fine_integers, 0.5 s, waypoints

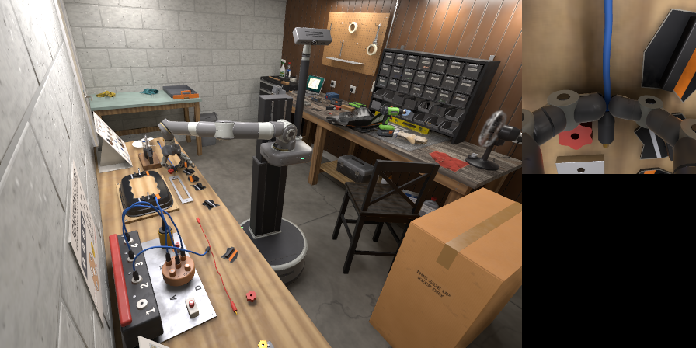R -184 -637 13, -1 7 -100, -10 99 7, 1, tips 0 -15 157, 30 112 167, 0 10 160, -30 111 168. Base. Camera 1424 -745 867, -79 35 -49, 38 92 5
-18376,-63673,1304,1595,-31313,-1088,147,0,-1512,15734,3034,11213,16690,0,965,16001,-3034,11077,16825,0,0,0

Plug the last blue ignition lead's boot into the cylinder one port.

-18612,-63677,5486,1603,-31301,-1113,0,0,-1314,15632,3034,10526,17103,0,551,15799,-3034,11095,16759,-9,0,-1
